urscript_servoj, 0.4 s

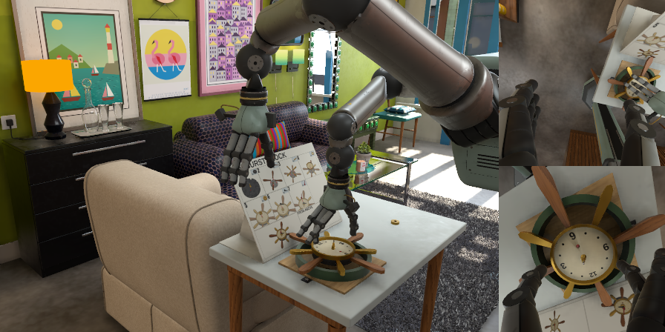R joints 90 1 -110 95 -70 -2 120, 426 59 93, 0 1 -100, 43 90 1, 109, tips 0 -65 146, 23 102 129, 0 62 147, -23 103 129. L joints 147 51 -142 110 -77 29 -128, 478 366 350, 0 0 -100, 9 -100 0, 126, tips 0 76 145, 23 -74 147, 0 -74 147, -23 -74 147. Torso joints 798. Base. Camera -109 1091 640, 61 -74 -29, -77 -64 1
servoj([1.5694, 0.0135, -1.9186, 1.6663, -1.2154, -0.0352, 2.0910]) # right
rq_move(35) # right
set_thumb([0.000, -0.065, 0.146]) # right
set_index([0.023, 0.102, 0.129]) # right
set_middle([0.000, 0.062, 0.147]) # right
set_ring([-0.023, 0.103, 0.129]) # right
servoj([2.5721, 0.8923, -2.4806, 1.9233, -1.3376, 0.5060, -2.2324]) # left
rq_move(0) # left
set_thumb([0.000, 0.076, 0.145]) # left
set_index([0.023, -0.074, 0.147]) # left
set_middle([0.000, -0.074, 0.147]) # left
set_ring([-0.023, -0.074, 0.147]) # left
set_torso([0.798])
set_base([0.000, 0.000, 0.0000])

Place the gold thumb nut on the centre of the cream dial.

servoj([1.6718, 0.2260, -1.9763, 1.9085, -1.1587, -0.0319, 1.7283]) # right
rq_move(87) # right
set_thumb([0.000, -0.054, 0.145]) # right
set_middle([0.000, 0.044, 0.147]) # right
set_ring([-0.023, 0.102, 0.129]) # right
servoj([2.5694, 0.8927, -2.4809, 1.9243, -1.3352, 0.5033, -2.2308]) # left
set_torso([0.799])
set_base([0.000, 0.000, -0.0001])
